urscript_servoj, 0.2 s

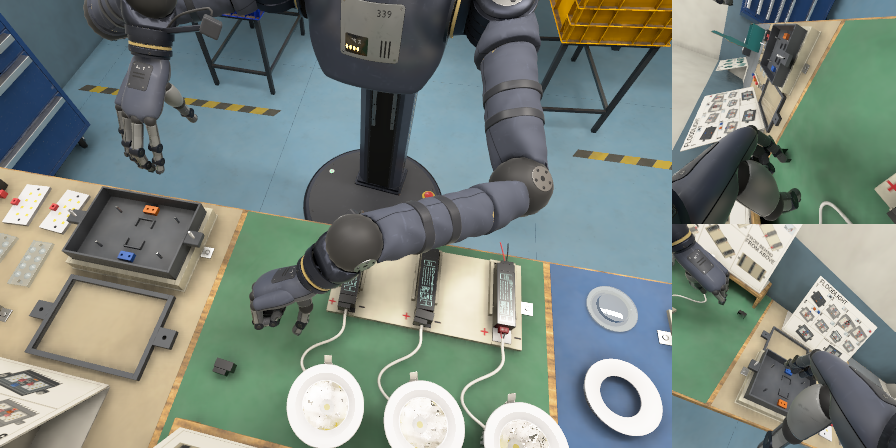R joints 80 59 -51 126 70 -100 57, 473 -239 206, 0 0 -100, 100 0 0, 96, tips 15 -12 123, 21 106 124, 4 106 125, -13 107 122, -28 104 102. L joints 71 21 -60 76 70 -62 -48, 676 25 77, 47 5 -88, -10 100 0, 24, tips 15 -19 124, 15 -74 125, 7 -43 74, -10 -40 66, -21 -39 60. Torso joints 571. Camera 805 193 698, -46 -20 -86, -34 94 -4
servoj([1.4007, 1.0337, -0.8876, 2.1985, 1.2250, -1.7492, 0.9955]) # right
rq_move(0) # right
set_thumb([0.015, -0.012, 0.123]) # right
set_index([0.021, 0.106, 0.124]) # right
set_middle([0.004, 0.106, 0.125]) # right
set_ring([-0.013, 0.107, 0.122]) # right
set_little([-0.028, 0.104, 0.102]) # right
servoj([1.2306, 0.3664, -1.0453, 1.3328, 1.2266, -1.0740, -0.8313]) # left
rq_move(190) # left
set_thumb([0.015, -0.019, 0.124]) # left
set_index([0.015, -0.074, 0.125]) # left
set_middle([0.007, -0.043, 0.074]) # left
set_ring([-0.010, -0.040, 0.066]) # left
set_little([-0.021, -0.039, 0.060]) # left
set_torso([0.571])

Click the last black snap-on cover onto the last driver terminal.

servoj([1.3997, 1.0352, -0.8869, 2.1984, 1.2262, -1.7474, 0.9949]) # right
servoj([1.2839, 0.2087, -1.0461, 1.0738, 1.2501, -1.0400, -0.9589]) # left
set_index([0.015, -0.073, 0.125]) # left
set_middle([0.007, -0.044, 0.073]) # left
